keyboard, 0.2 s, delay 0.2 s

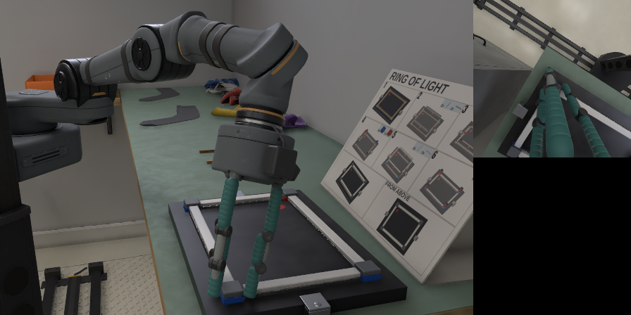R -10 331 521, -19 92 -33, -98 -20 2, 46. Base. Camera 381, 0 30 95, 100 0 0

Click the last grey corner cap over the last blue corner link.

> a1 r6 z10
